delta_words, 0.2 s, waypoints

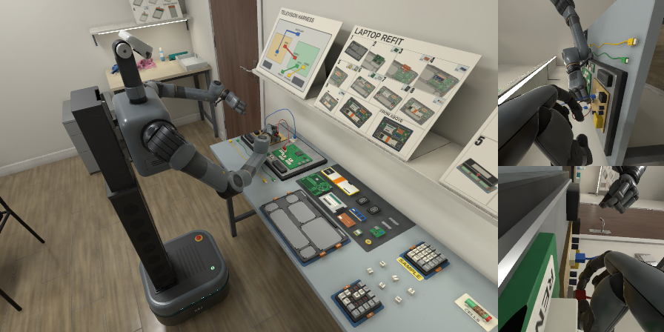R 109 829 1309, 73 48 49, -37 -32 87, 4, tips 12 32 107, 25 59 110, 6 45 63, -14 43 57. L -64 763 1478, 77 64 8, -26 18 95, 10, tips 17 -28 107, 26 -64 109, 6 -44 75, -13 -40 66. Base. Camera 877, -4 62 78, 100 6 0

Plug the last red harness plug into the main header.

R right 2 down 5 near 2 tipleft 1 close 4t508522488i498477484m500500500r500501499 L right 0 open 1t500500500i500500500m500500499r500500499 B500500500
